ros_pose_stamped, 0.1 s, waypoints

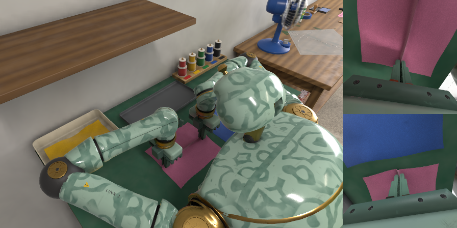R 406 -97 814, -1 -1 -100, -100 0 1, 2. L 410 92 814, 0 0 -100, -100 1 0, 3. Base. Camera 72 381 1480, 53 -49 -69, -69 -73 0
right_pose: {position: {x: 0.4064, y: -0.0967, z: 0.8142}, orientation: {x: 0.708, y: -0.706, z: -0.002, w: 0.006}}
right_gripper: {position: 0.0024}
left_pose: {position: {x: 0.4103, y: 0.0919, z: 0.8143}, orientation: {x: -0.705, y: 0.709, z: -0.001, w: 0.001}}
left_gripper: {position: 0.0026}
base: {forward: 0.0000, left: 0.0000, turn_left: 0.000}

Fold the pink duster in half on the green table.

right_pose: {position: {x: 0.4059, y: -0.0968, z: 0.8217}, orientation: {x: 0.712, y: -0.702, z: 0.001, w: 0.006}}
right_gripper: {position: 0.0000}
left_pose: {position: {x: 0.4104, y: 0.0919, z: 0.8198}, orientation: {x: -0.705, y: 0.709, z: -0.004, w: 0.003}}
left_gripper: {position: 0.0047}
base: {forward: -0.0001, left: -0.0004, turn_left: 0.000}
